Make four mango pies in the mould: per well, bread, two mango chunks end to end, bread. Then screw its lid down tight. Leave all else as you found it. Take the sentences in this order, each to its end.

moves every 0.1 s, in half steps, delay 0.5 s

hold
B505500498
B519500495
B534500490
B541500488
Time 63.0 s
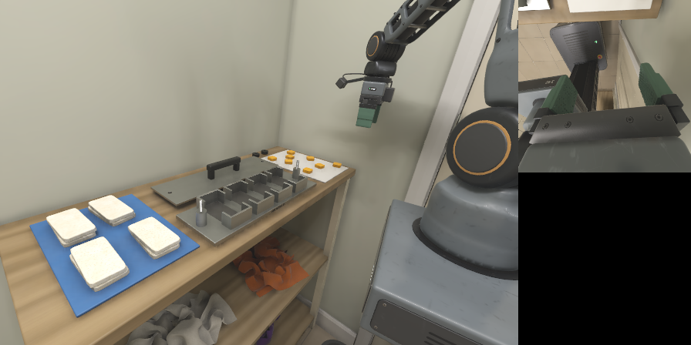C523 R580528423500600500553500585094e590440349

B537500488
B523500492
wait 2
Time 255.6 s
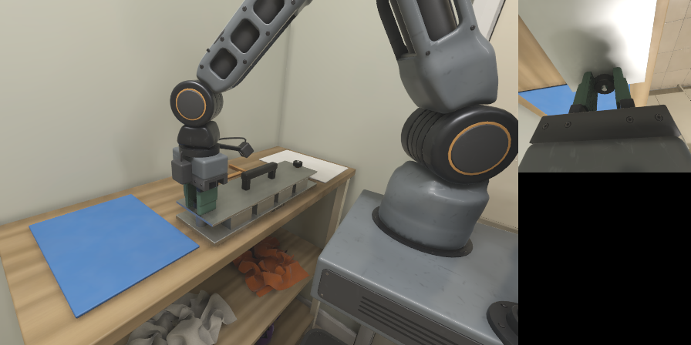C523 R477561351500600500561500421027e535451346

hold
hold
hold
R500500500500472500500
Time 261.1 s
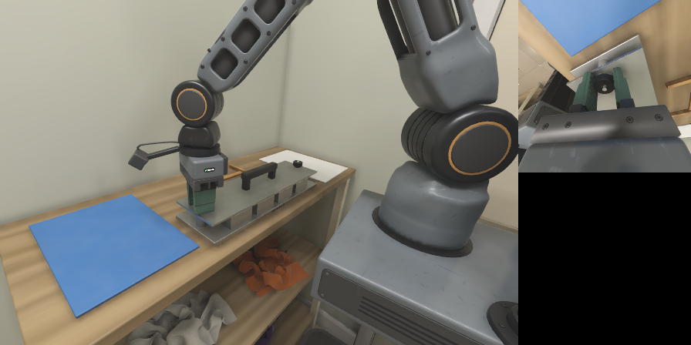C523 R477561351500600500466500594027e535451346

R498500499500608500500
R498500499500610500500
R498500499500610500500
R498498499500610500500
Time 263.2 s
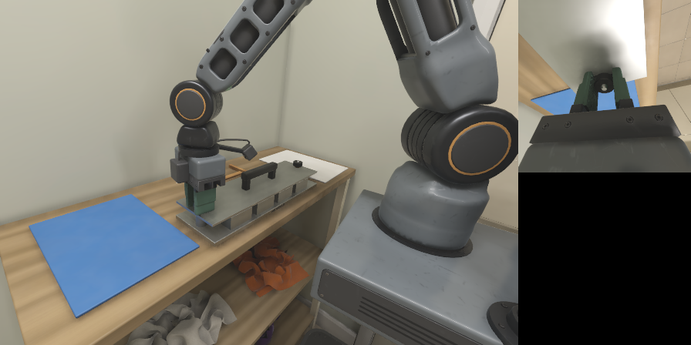C523 R477561351500600500564500424025e535451346

hold
hold
R500500500500506500525
hold
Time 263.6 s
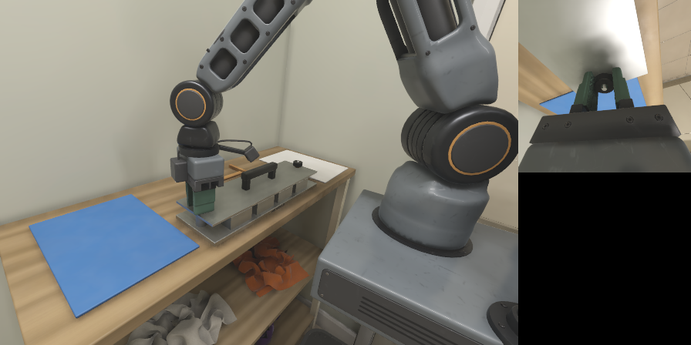C523 R477561351500600500552500415025e535451346

hold
hold
hold
hold
hold
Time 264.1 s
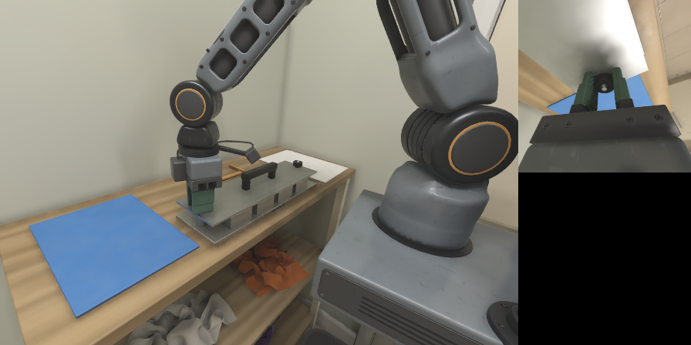C523 R477561351500600500548500412025e535451346

hold
R500496500
R500480500
R500460500
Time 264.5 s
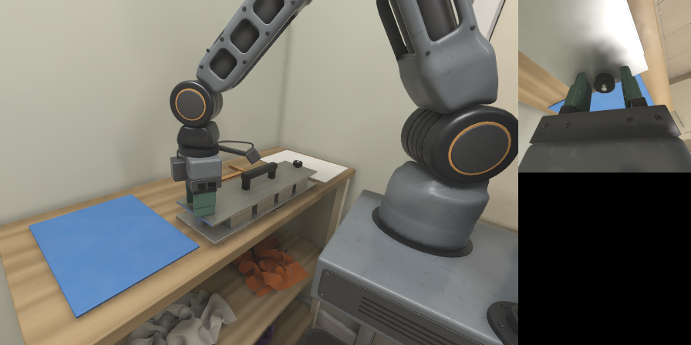C523 R477561351500600500547500412050e535451346

R505436496
R512420491
R520420483
R528432476
R527452478
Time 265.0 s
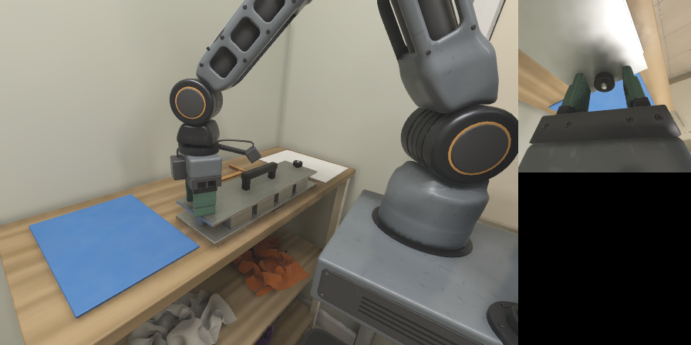C523 R477558351500600500546500411050e538450346

R520468483
R512486491
hold
R500500500
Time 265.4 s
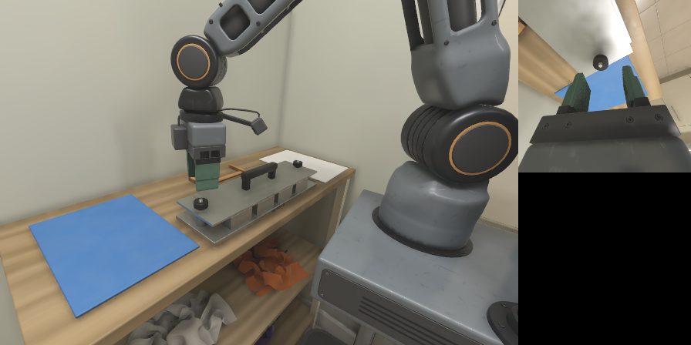C523 R480543349500600500546500411050e550444344

hold
hold
hold
hold
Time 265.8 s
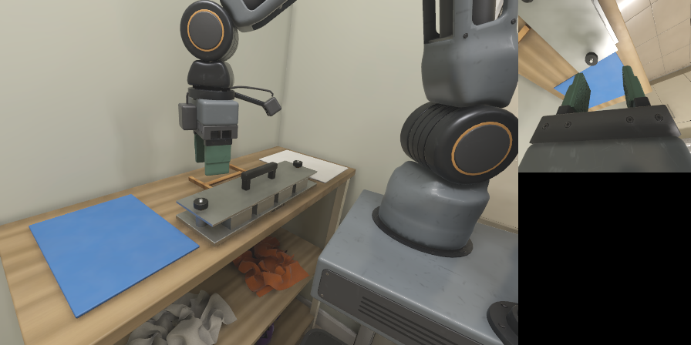C523 R484537346500600500546500411050e554442343

hold
hold
hold
hold
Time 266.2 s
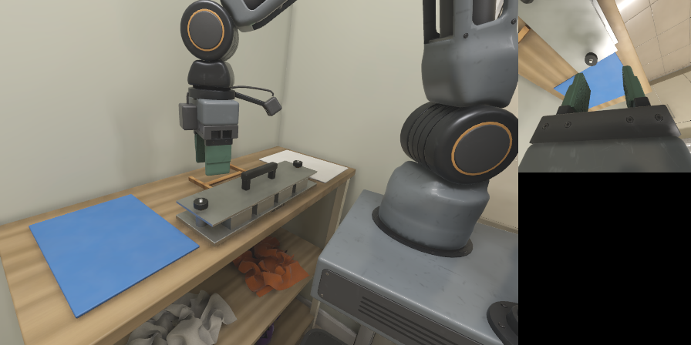C523 R484537346500600500546500411050e554442343

hold
hold
hold
hold
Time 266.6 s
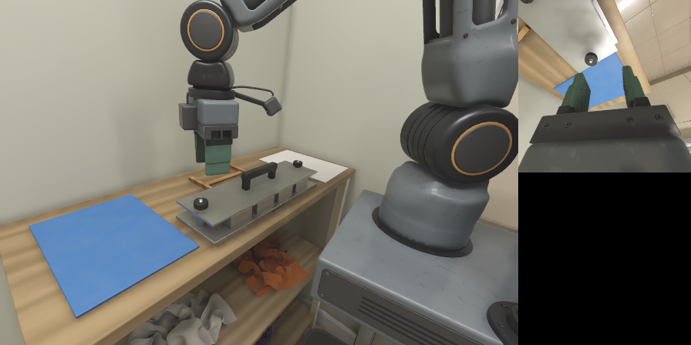C523 R484537346500600500546500411050e554442343

done
